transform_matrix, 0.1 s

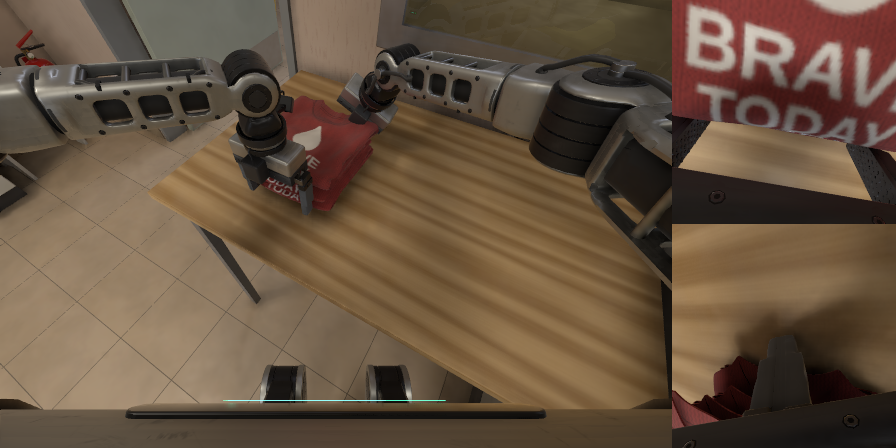R 665 -31 762, 41 34 -85, -34 -81 -48, 0. L 443 104 780, 0 0 -100, -49 -87 0, 110. Base. Head 0 56. Camera 111 0 1176, 56 0 -83, 0 -100 0
right matrix: 0.850 -0.335 0.406 0.665 -0.481 -0.809 0.339 -0.031 0.214 -0.483 -0.849 0.762; gripper: 0.000
left matrix: 0.872 -0.489 -0.002 0.443 -0.489 -0.872 -0.001 0.104 -0.001 0.002 -1.000 0.780; gripper: 0.110
base: 0.000 0.000 0.000
head: 0.000 0.979

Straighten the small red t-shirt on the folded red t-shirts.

right matrix: 0.854 -0.344 0.391 0.662 -0.482 -0.804 0.347 -0.029 0.195 -0.484 -0.853 0.762
left matrix: 0.872 -0.489 -0.001 0.443 -0.489 -0.872 -0.002 0.104 0.000 0.002 -1.000 0.780
head: -0.003 0.977
